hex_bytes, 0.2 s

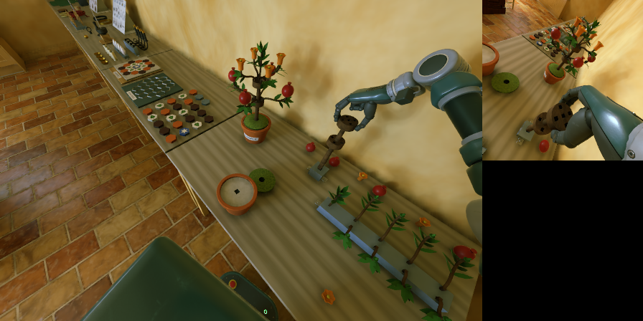R 351 381 450, -1 100 -1, -66 0 75, 52, tips 15 14 124, 24 81 125, 6 81 125, -11 43 56, -22 42 51. Base. Camera 1513, 0 79 61, 100 0 0

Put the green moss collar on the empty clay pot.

8037FC82F8008008009E6800800800800800800800800800800800800800800800800800800
